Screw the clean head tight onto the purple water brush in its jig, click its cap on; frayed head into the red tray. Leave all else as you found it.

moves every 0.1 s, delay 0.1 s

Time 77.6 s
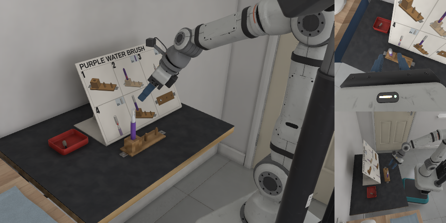C529 R485623498444582514526501596040e579540429

done
